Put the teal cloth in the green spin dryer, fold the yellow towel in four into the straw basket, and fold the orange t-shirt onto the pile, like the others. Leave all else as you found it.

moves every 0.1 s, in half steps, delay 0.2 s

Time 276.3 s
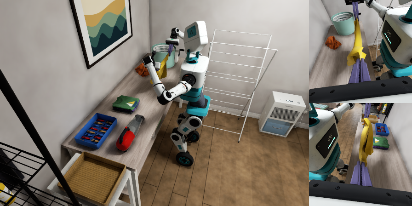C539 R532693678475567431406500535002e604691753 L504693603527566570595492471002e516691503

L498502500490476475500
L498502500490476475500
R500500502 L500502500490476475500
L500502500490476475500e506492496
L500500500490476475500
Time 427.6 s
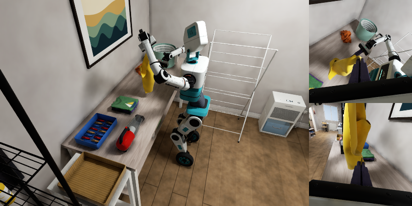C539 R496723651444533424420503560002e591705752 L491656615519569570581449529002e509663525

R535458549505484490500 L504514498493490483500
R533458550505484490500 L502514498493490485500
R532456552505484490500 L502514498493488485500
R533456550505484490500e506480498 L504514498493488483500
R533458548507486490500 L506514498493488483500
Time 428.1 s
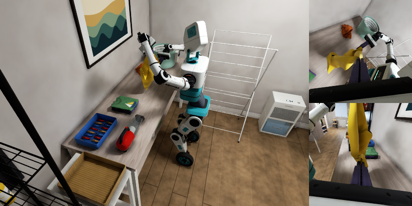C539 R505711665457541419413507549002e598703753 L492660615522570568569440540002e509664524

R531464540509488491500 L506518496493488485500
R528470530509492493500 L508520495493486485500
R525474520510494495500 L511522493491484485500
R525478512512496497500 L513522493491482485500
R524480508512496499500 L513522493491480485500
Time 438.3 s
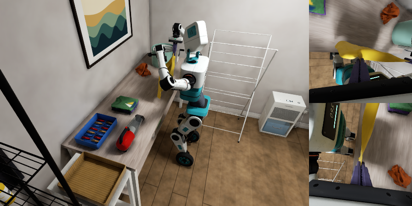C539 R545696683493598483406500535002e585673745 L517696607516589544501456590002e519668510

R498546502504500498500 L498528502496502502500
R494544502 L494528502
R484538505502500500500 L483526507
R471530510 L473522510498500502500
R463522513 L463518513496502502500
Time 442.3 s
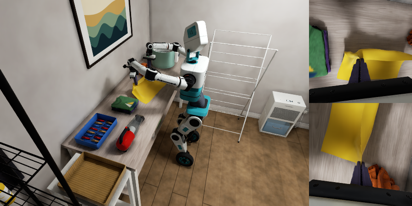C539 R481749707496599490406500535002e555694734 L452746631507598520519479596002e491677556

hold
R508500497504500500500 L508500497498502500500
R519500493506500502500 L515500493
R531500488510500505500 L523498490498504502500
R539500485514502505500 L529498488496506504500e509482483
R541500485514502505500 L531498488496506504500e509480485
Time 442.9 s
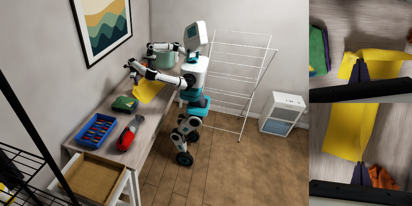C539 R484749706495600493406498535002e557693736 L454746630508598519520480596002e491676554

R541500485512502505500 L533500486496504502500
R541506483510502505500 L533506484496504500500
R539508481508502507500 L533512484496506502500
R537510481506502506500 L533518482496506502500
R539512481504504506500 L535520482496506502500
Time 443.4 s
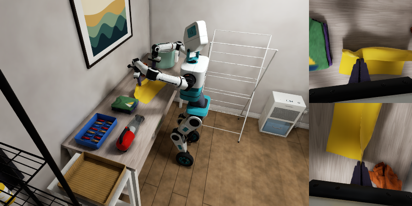C539 R496750701488599506408487537002e564692741 L464748625505599515526484595002e494673548

R539514481504504506500e519500511 L535520480496506502500
R537514481503502508500e521496512 L535522482496506502500
R533518482503502508500 L531526484496506500500
R531524484503502508500 L527530486496506500500
R529532484503502508500 L525532486496506502500
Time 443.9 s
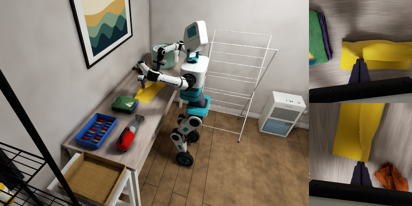C539 R505753696481598510410479538002e569693744 L473753621504599511530488594002e495673543

R527532484503502508500 L523534486496506502500
R527532486503502508500 L523534488496506502500
R525534488505504510500 L521536489496506502500
R521538489505504512500 L519538491496506504500
R517540491505502512500 L515540493496508502500e495502510
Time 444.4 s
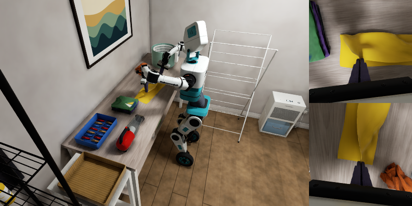C539 R513762692474595514413470540002e571697746 L479762617503600508536492593002e494675542

R513538493505502512500 L510538495496508502500
R510534495505504512500 L508534495494508504500
R508528497505504514500 L506528496494508504500
R504520498505504514500 L504520498496508502500
R502514498505502512500 L502516498496508502500
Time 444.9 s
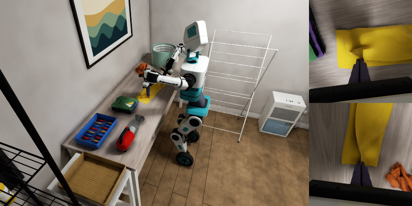C539 R517772690463591520419458541002e570703745 L482772616501600503543497590002e493676545

R500510498503502508500 L502516498496506502500
hold
hold
hold
hold
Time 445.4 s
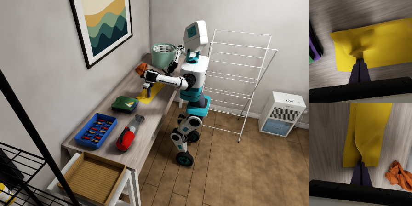C539 R517774690455586524424450541002e569705745 L483775616500600500547500588002e492677547

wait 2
L500504498
L502506498
L502508498
L502508498
hold
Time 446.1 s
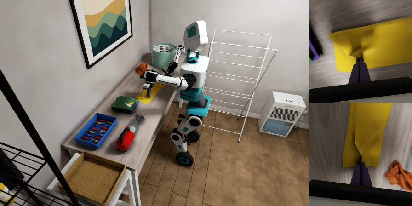C539 R517774690455586524424450541002e569705745 L483776615500600500547500588002e492677547

L500502500
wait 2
L500502500
L500504500
hold
L500502500
L500504500
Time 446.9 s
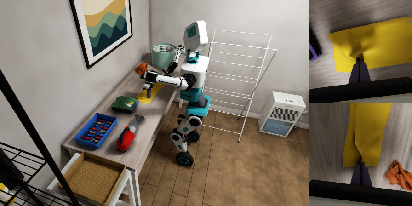C539 R517774690455586524424450541002e569705745 L483777615500600500547500588002e492678547

hold
L500504500
L500506500
L498506498498500498514
L496506494498500498508
L495506490500500500518
L493506485
L495506484498500500529
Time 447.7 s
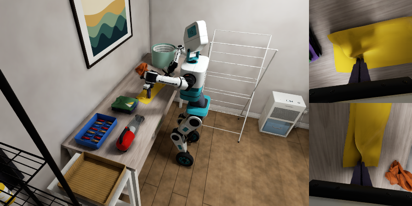C539 R517774690455586524424450541002e569705745 L483777614500600500547500588002e492678547

L495504488
L495504488500500500523
L495504488
L495504488500500498511
L495504486
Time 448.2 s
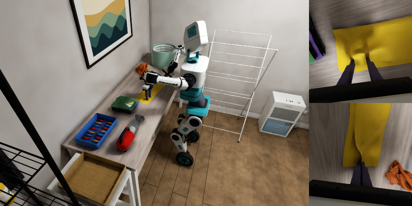C539 R517774689455586523424450541002e569705745 L482777611499600500547500588041e492678544

L495504486498500500510
L495504486
L493504487500500500511
L493504485
L495502490
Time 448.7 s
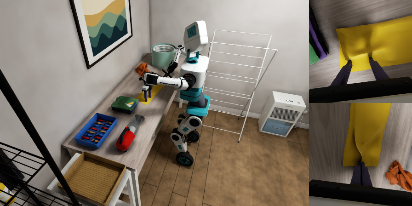C539 R517774689455586523424450541002e569705745 L480777608500600500547500588072e493679541

L498500494
L498498496
hold
hold
hold
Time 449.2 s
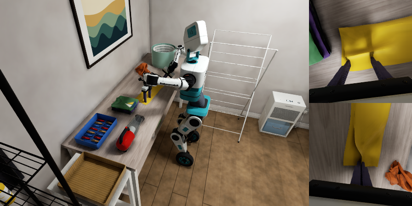C539 R517774689455586523424450541002e569705745 L480777607500600500547500588073e494679539

R502502500500500498514
R504498500
R506496498
R506494498500500498520
R504492498
R502492498
R502496498
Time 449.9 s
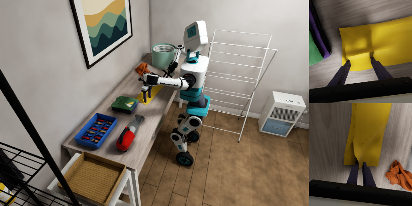C539 R518773689456587523423450541022e569704745 L480777607500600500547500588073e494679539

hold
hold
R511486493496504496503 L500484500
R523470488491510491508e500476500 L500466500500500500504e504496496
R531458482485516489500e504468500 L500452500e511480493
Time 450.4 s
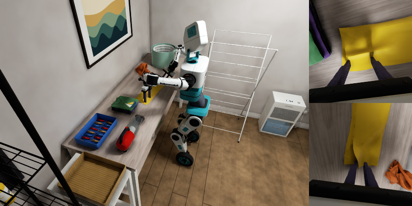C539 R519771688458588523423452542022e568703744 L480776607500600500547500588073e494678539

R531456480483518487514 L496448502
R523468482487522489500 L487458507
R509482487489526491507 L479474513
R501490486489528491500 L475482514
R499490488491528491506 L473484516498500500505
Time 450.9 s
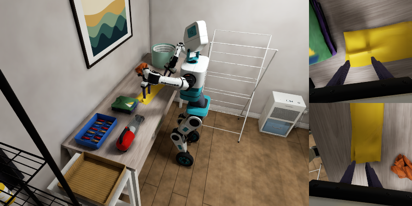C539 R526762683470594518429466562043e567697744 L477764608500600500547500588077e496674539

R501492486490526493500 L473486514
R501492486490528493506 L473488514500500500500
R501492486490528493500 L473486516
R499492486490528493506 L471484516500500500505
R501492486490528493500 L473486516
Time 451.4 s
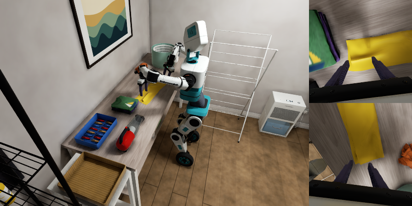C539 R526759680481597515446477581055e563696741 L470760612500600499547500588082e494674544

R501492486489528491507 L473486516
R499490486488526493500 L473486514
R499490486490526493506 L471484516500500500505
R499492486490528493500 L473486516
R499492486490528493506 L473486516500500500503
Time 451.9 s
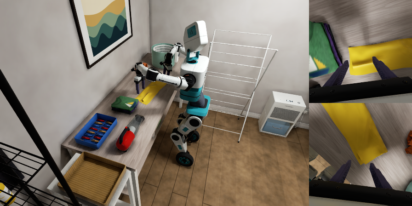C539 R526757676491599509468488594074e560696739 L462756617501600499547500588092e493674550

R499492484490526493500e496490496 L471486516
R499490486490526493504e498492498 L473484514
R499490488492524493500 L477488512502500502500
R501494490492518495500 L483490511
R500498494496510498500 L490496505
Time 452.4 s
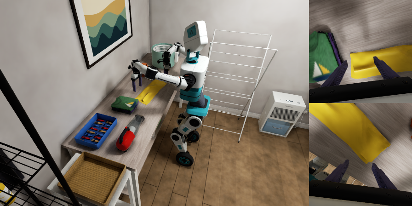C539 R525754672499600502492498600084e559695738 L455752621501600500547500588095e491675556

L496498502500500500504
hold
hold
hold
L500500500500500500504
L500500500500500500504
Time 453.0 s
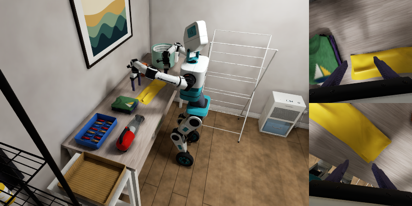C539 R525754671500600500497500600084e559695738 L454751622500600500547500588095e491675557

L500500500500500500497
hold
hold
hold
R491506487500506500500 L507506513
R482512473500514500505 L516512527
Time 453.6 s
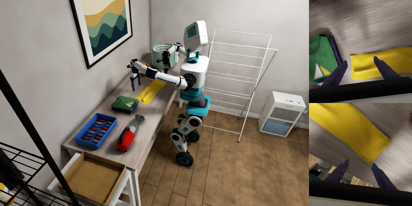C539 R525754671500600500497500600084e559695738 L454751622500600500547500588096e491675557

R475516460500520500500 L523518542498502500503
R471518452498524500504 L527518550498502500497
R469520450498526500500 L528520552e501500542
R469520450500526502505 L530520552500500498492
R469520450500524502500 L531520550
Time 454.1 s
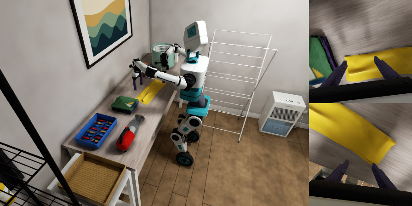C539 R520758662501600500513500599084e549697729 L459755631500600499548501588099e491675566

R467520450500524502506 L530520552
R467522450498526500500 L528522552500502500500
R469526450498524500500 L529526550
R471536452500522500500e473512456 L527536550
R473544454500518502500e475512454 L523544548
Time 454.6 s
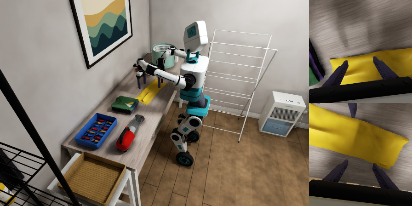C539 R511764648501600500537500593090e539699716 L467761645501600498548501587091e491678579

R477542460498516502500 L519542541
R482532469498512500500 L516532531
R491516481 L509518517
hold
L500500500
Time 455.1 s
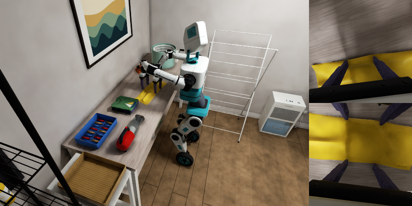C539 R505773638501600500550500587090e534703707 L473771656502600498549501587091e492684588

hold
R500502500 L500500500
R502504500500502500500 L500504500502498500500
R504506498 L500510500
R504508498 L500514500500496500500
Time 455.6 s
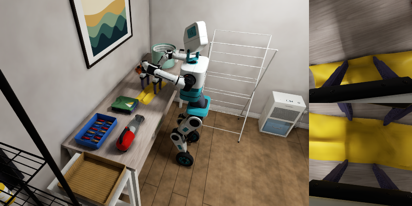C539 R505774638501600499550500587090e534703707 L473771656501600499548501588091e492684587

R504510496500502502500 L502514500500496500500
R502512498 L502514500
R502512500500500500500 L500512500
L500508500
hold
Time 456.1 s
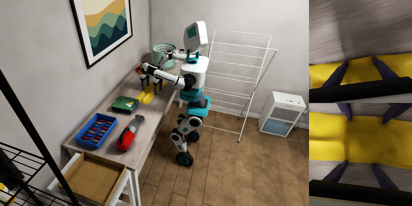C539 R506776637500600500551500586090e534705707 L473775656501600499546500589091e492686587

R498500500
hold
hold
R498500500
R496500502 L500502500500498498500
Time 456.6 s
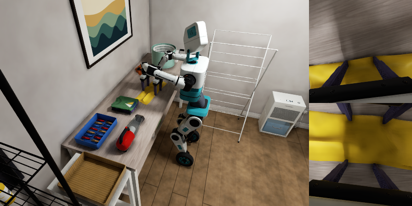C539 R506777637500600500551500586090e534705707 L473776656501600499546500589091e492686587

R494500504 Le500498504
R492500505 L500504500
R492500503 L500504500500500500497
R494500504
hold
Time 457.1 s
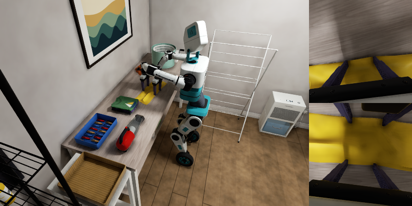C539 R504777638500600500551500586090e534705707 L473776656502600499545500589091e492686588

hold
R500500500
hold
hold
L500500500500500500505
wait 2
R500504500 L500504500
R500508500 L500510500500500500497
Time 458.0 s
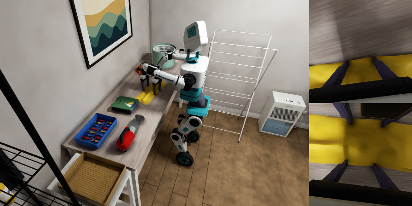C539 R504777638500600500551500586090e534705707 L473776656502600499545500589093e492686588

R500514500 L498514500
R500516500 L498512500
R500518500498500498500 L498514500
L498516500
hold
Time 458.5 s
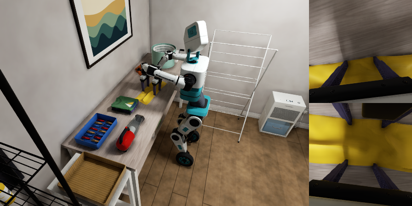C539 R503777638500600500551500586090e534705707 L473777656502600499545500589093e492687588

hold
R500518500498500498490 L498518500502500500490
L500518500502500500490
L500518498500500500495
L500516500500500498500
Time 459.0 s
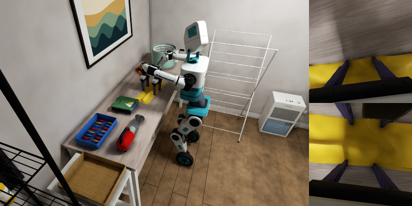C539 R503777638500600500551500586090e534705707 L473777656501600499545500589081e492687588

hold
R500516500 L500518498
R502516500500500500490 L500518500500500500490
R502518502 L500518500500500500490
R502518504498500498490 L502518500502500498490
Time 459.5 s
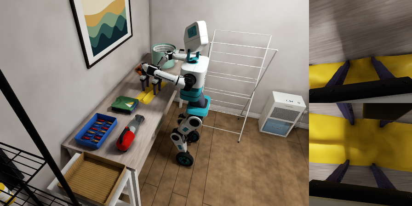C539 R503777638500600500551500586072e534705707 L473777656502600499545500589070e492687588

R504518504498500496490 L502518502502500498490
R504518504498500498490 L502518504500500500490
R504518504498500498490 L504520504
R504518504498500498491 L504520502500502498490
R504518506 L504518502500502498490
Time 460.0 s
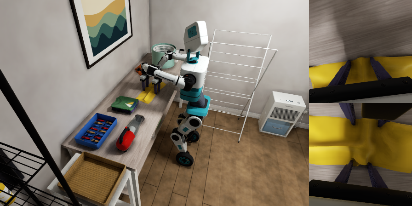C539 R504777639500600500551501586051e534705707 L473777657501600499545500590060e492687589

R504518504498500498490 L502518504500500498490
R504518504500500498490 L502520504502500500490
R504518502498498498490 L502520504502500500490
R504518502 L502520504500502498490
R504518504498500496490 L504520504500502498490
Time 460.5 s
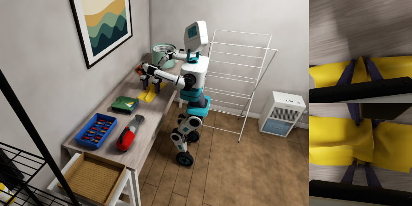C539 R504777640499600500552500586026e535705708 L474777657501600499545500589036e492687589

R504520504 L504518504502500500490
R504520502500500498492 L504518504502500500490
R504518504 L504520506500502498490
R506518504498498498495 L504518506500502498490
R506518506 L504518506502500498491
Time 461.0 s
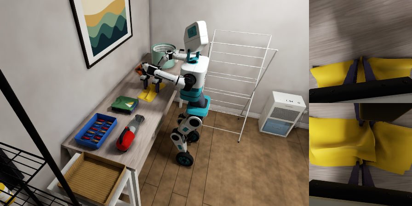C539 R504777640499600500551500586009e535705709 L474777657501600499545500589018e492687590

R506520506 L504520506502500498493
L504520506502500500494
R506520506
hold
hold
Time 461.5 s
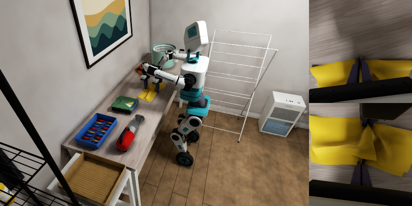C539 R504777640499600499551502586002e535705710 L474777658501600499545500589008e492687590

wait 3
R506514506 L502514504
R506506506 L502506504
R506492506 L502492504
R504478502 L500478504
R502464498 L498464502500500500495
R502460498 L500460500
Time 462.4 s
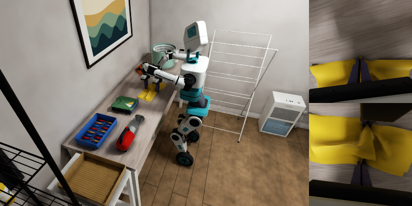C539 R505776641500600499551501586002e536704710 L475776659502600499545500589004e493686590

R502462500 L500462500
R500462500 L500462500
R500462500 L500462500
R500462500 L500462500
R502462500 L500462500
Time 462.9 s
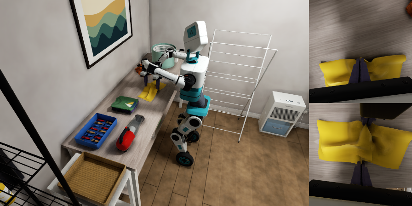C539 R505765641500600499551501586002e536699710 L475765659502600499545500589002e494681589

R502462498 L500462500
R502464498 L502462502
R502462500 L502462500
R502462500e502472496 L502462500
R500462500 L500462500
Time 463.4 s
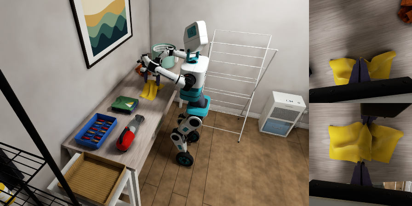C539 R506755641500600499551501586002e536694710 L475755659502600499545500589002e495676588

R502462498 L500462500
R502462498 L502462500
R502462500 L502462500
R500462500 L500462500
R502462500 L500462500
